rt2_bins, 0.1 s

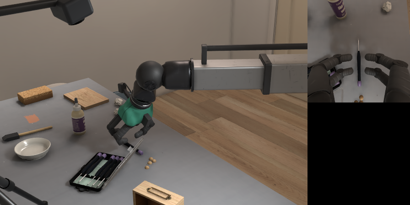R 932 27 36, 37 -31 -88, -65 -76 0, 26, tips 18 -21 131, 18 21 130, -18 21 130, -18 -21 131. Camera 656 1079 640, 16 -89 -42, -99 -17 -3

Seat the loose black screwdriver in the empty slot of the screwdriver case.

0 128 128 126 127 127 128 202 128 128 128 128 128 128 128 128 128 128 128 128
